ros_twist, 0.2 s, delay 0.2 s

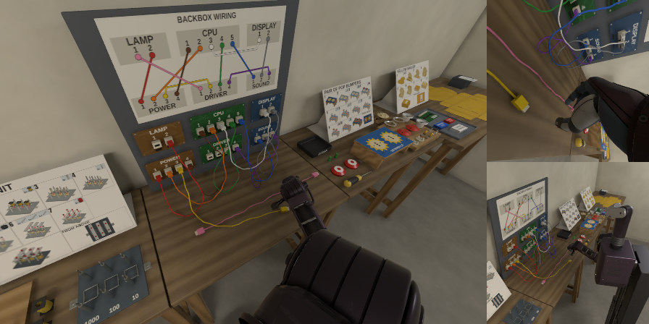R 285 -549 961, -25 -40 -88, 81 -58 3, 17, tips 12 19 104, 13 60 105, 5 36 62, -8 34 56, -18 33 50. Base. Head -47 43. Camera 105 -64 1578, 49 -54 -68, -74 -68 0

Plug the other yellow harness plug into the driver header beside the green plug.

twist: {linear: {x: 0.002, y: 0.012, z: -0.021}, angular: {x: 0.00, y: 0.00, z: 0.00}}
gripper: {position: 0.017}
thumb: {thumb_x: 0.000, thumb_y: 0.000, thumb_z: 0.000}
index: {index_x: 0.000, index_y: 0.000, index_z: 0.000}
middle: {middle_x: 0.000, middle_y: 0.000, middle_z: 0.000}
ring: {ring_x: 0.000, ring_y: 0.000, ring_z: 0.000}
little: {little_x: 0.000, little_y: 0.000, little_z: 0.000}
cmd_vel: {linear: {x: 0.000, y: 0.000}, angular: {z: 0.00}}
head: {pan: 0.00, tilt: 0.00}
